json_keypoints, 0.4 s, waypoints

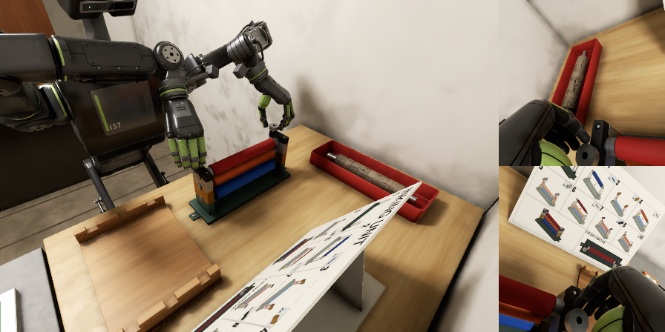R 430 37 985, 0 0 -100, 96 -26 0, 33, tips 15 22 125, 21 71 125, 4 71 125, -13 72 122, -27 73 109. L 433 306 989, -1 0 -100, -81 -59 1, 31, tips 17 -24 124, 22 -70 125, 4 -70 125, -12 -71 122, -28 -74 109. Base. Camera 867 -193 1321, -59 55 -60, 67 75 3
{"right": {"points": [429.7, 36.9, 1105.3, 404.0, 43.7, 985.3, 455.5, 29.7, 985.3], "thumb": [14.9, 22.4, 124.5], "index": [21.1, 70.8, 125.4], "middle": [3.8, 70.6, 125.5], "ring": [-12.5, 71.6, 122.0], "little": [-27.3, 73.2, 109.1]}, "left": {"points": [434.3, 306.9, 1109.5, 412.7, 291.4, 989.7, 453.7, 321.5, 989.2], "thumb": [16.8, -24.3, 123.7], "index": [21.6, -70.1, 125.4], "middle": [3.6, -70.3, 124.9], "ring": [-12.4, -71.0, 121.7], "little": [-27.5, -73.6, 109.4]}, "base": [0.0, 0.0, 0.000]}

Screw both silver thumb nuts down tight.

{"right": {"points": [430.2, 33.9, 1105.9, 408.4, 18.9, 985.9, 451.5, 49.8, 985.9], "thumb": [15.0, 22.7, 124.6], "index": [21.6, 71.5, 125.3], "middle": [3.8, 70.4, 125.7], "ring": [-12.5, 71.7, 122.0], "little": [-27.4, 73.3, 109.1]}, "left": {"points": [437.3, 305.1, 1109.3, 434.9, 279.3, 989.3, 437.0, 331.7, 989.4], "thumb": [14.8, -23.3, 124.7], "index": [20.6, -70.4, 125.3], "middle": [3.7, -71.2, 124.9], "ring": [-12.4, -70.9, 121.7], "little": [-27.6, -73.9, 109.4]}, "base": [-0.1, 0.0, 0.000]}
